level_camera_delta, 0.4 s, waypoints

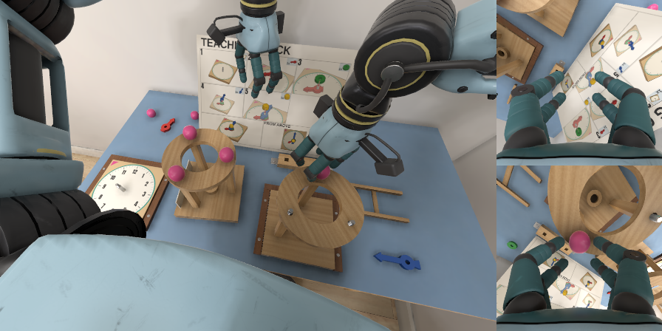R 134 313 201, -3 100 7, -85 1 -52, 39, tips 19 -28 131, 19 27 131, -19 25 131, -19 -25 131. L 18 268 386, 1 100 0, -42 0 91, 42, tips 19 29 131, 19 -29 131, -19 -29 131, -19 29 131. Head 21 58. Camera 518, 0 85 53, 100 0 0

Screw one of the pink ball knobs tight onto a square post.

R491500484499369500499t500500500i500500500m500502500r500498500 L500500500500500500500t500500500i500500500m500500500r500500500
